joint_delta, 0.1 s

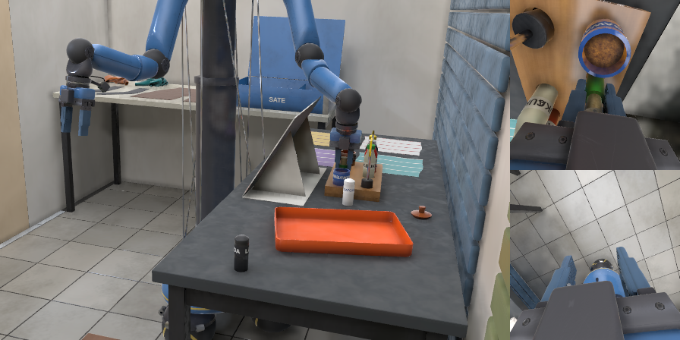R joints 56 16 91 0 -97 0, 356 -619 204, 10 -14 -99, -82 -57 0, 60. L joints -6 27 51 -5 -86 -33, 550 188 76, -12 10 -99, -63 -78 0, 27. Torso joints 841. Base. Camera 1957 -800 568, -86 41 -29, 42 91 4

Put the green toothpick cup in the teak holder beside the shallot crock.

L500504485500511501494 B500500500
